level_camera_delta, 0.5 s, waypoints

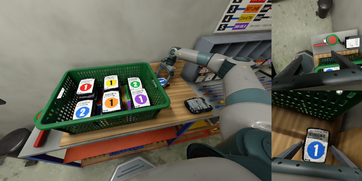R 225 528 632, -24 97 -8, -32 0 95, 128. L -535 295 152, 0 100 0, -20 0 98, 128. Base. Head -18 46. Camera 591, 0 72 69, 100 0 0

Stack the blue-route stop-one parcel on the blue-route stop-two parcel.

R501526500500500500500 L500500500500500500500 B500500500 E501500
